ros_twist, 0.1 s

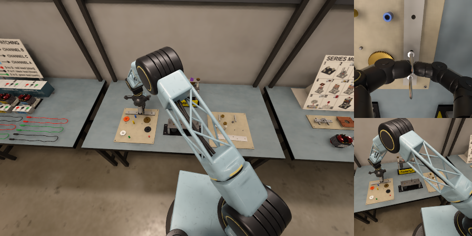R 635 582 923, 5 1 -100, 99 12 5, 0, tips 0 -14 157, 30 122 159, 0 9 159, -30 123 159. Base. Camera 11 217 1790, 56 10 -82, 17 -99 0

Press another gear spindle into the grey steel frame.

twist: {linear: {x: -0.046, y: -0.153, z: 0.110}, angular: {x: 0.00, y: 0.00, z: 0.00}}
gripper: {position: 0.000}
thumb: {thumb_x: 0.000, thumb_y: -0.011, thumb_z: 0.009}
index: {index_x: 0.000, index_y: -0.031, index_z: 0.021}
middle: {middle_x: 0.000, middle_y: 0.004, middle_z: 0.016}
ring: {ring_x: 0.000, ring_y: -0.006, ring_z: 0.014}
cmd_vel: {linear: {x: 0.000, y: 0.000}, angular: {z: 0.00}}
